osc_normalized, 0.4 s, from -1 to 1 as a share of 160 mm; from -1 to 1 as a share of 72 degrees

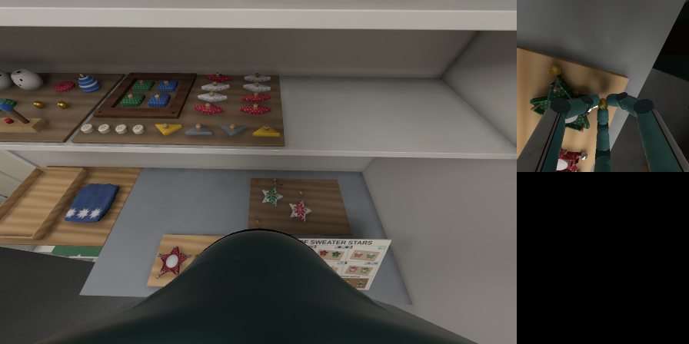R 143 174 54, 0 0 -100, -96 26 0, 13, tips 0 -15 152, 13 8 152, -13 7 152. Base. Camera 101 0 922, 56 0 -83, 1 -100 0

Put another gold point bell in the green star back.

[0.006, -0.001, -0.032, 0.000, 0.000, 0.000, 1.00, 0.000, 0.000, 0.000, 0.000, 0.000, 0.000, 0.000, 0.000, 0.000, 0.000, 0.000, 0.000]
